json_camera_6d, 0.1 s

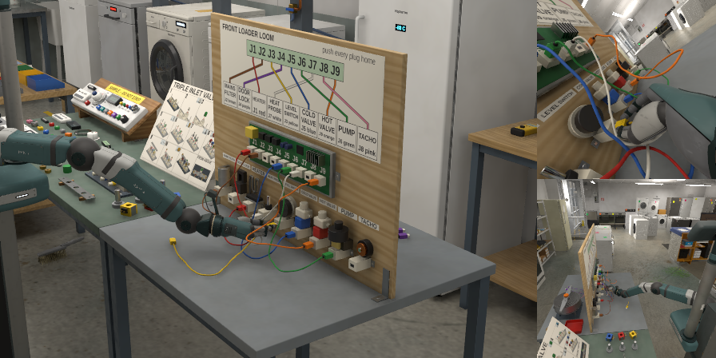R 2 136 2386, 86 -5 51, 50 35 -79, 5, tips 14 32 124, 16 59 125, 7 44 63. Base. Camera 995, -1 -94 -33
{"arm": {"position": [0.002, 0.136, 2.386], "rotation": [0.135, -0.937, -0.323, 0.499, 0.346, -0.794], "gripper": 0.005, "thumb": [0.014, 0.032, 0.124], "index": [0.016, 0.059, 0.125], "middle": [0.007, 0.044, 0.063]}, "base": [0.000, 0.000, 0.000]}

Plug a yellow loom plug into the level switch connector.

{"arm": {"position": [0.005, 0.136, 2.387], "rotation": [0.131, -0.940, -0.315, 0.500, 0.337, -0.798], "gripper": 0.000, "thumb": [0.017, 0.054, 0.116], "index": [0.019, 0.039, 0.117], "middle": [0.007, 0.045, 0.063]}, "base": [0.000, 0.000, 0.000]}
